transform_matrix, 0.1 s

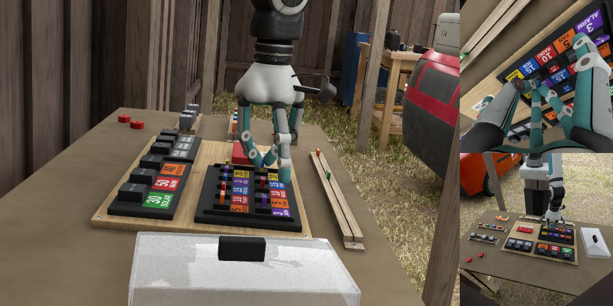R 518 204 927, 0 0 -100, 100 -5 0, 4, tips 0 -8 146, 89 -29 145, 6 8 147, -7 9 146, -94 -31 143. Base. Camera 592 1028 1153, -3 -96 -26, -100 0 8
matrix: 0.047 0.999 -0.003 0.518 0.999 -0.047 -0.005 0.204 -0.005 -0.003 -1.000 0.927; gripper: 0.004; thumb: 0.000 -0.008 0.146; index: 0.089 -0.029 0.145; middle: 0.006 0.008 0.147; ring: -0.007 0.009 0.146; little: -0.094 -0.031 0.143
base: 0.000 0.000 0.000

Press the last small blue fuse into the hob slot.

matrix: 0.040 0.999 0.001 0.518 0.999 -0.040 -0.001 0.203 -0.001 0.002 -1.000 0.919; gripper: 0.000; thumb: 0.000 0.004 0.139; index: 0.090 -0.029 0.145; middle: -0.001 -0.002 0.140; ring: -0.001 0.002 0.140; little: -0.094 -0.030 0.144
